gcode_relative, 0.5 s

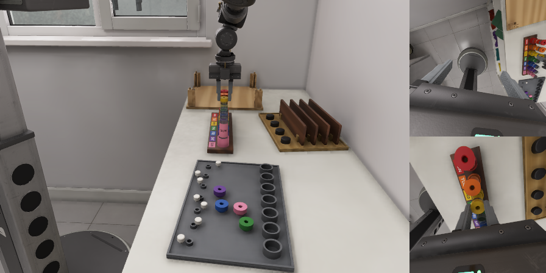R 485 -403 122, 0 0 -100, 47 -88 0, 28. L 457 10 417, 0 0 -100, 0 -100 0, 110. Camera -478 -911 473, 77 47 -42, 52 -85 0

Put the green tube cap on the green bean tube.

T1 G91 G1 X-0.4 Y-0.2 Z7.7 A0.0 B0.0 C0.0 S44.6
T2 G91 G1 X-0.1 Y-0.3 Z0.0
